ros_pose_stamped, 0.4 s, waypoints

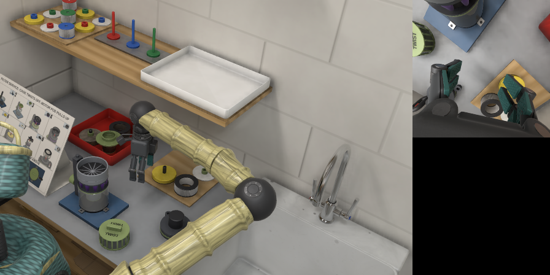R 649 -86 129, -1 -1 -100, 99 15 -1, 86. Base. Camera -576 -673 1261, 78 23 -58, 35 -93 10
pose: {position: {x: 0.6490, y: -0.0864, z: 0.1288}, orientation: {x: 0.654, y: 0.757, z: -0.005, w: 0.000}}
gripper: {position: 0.0861}
base: {forward: 0.0000, left: 0.0000, turn_left: 0.000}

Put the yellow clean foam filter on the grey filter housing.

pose: {position: {x: 0.7844, y: -0.0948, z: 0.0827}, orientation: {x: 0.653, y: 0.757, z: -0.004, w: 0.003}}
gripper: {position: 0.0604}
base: {forward: 0.0001, left: 0.0000, turn_left: 0.000}
